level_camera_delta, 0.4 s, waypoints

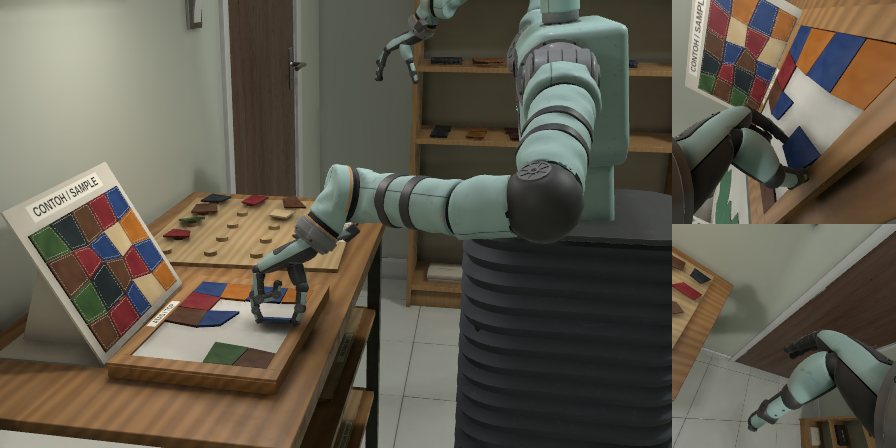R 140 211 1777, 0 100 0, -81 0 59, 81, tips 13 -10 103, 18 89 104, 3 90 105. L -86 449 983, -5 94 -33, 99 1 -10, 26, tips 13 -10 104, 13 -61 105, 6 -37 54. Base. Camera 486, 0 30 95, 100 0 0

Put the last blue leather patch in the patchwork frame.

R500500500500500500500 L500500500500500500503t500503500i500497500m500500500 B500500500
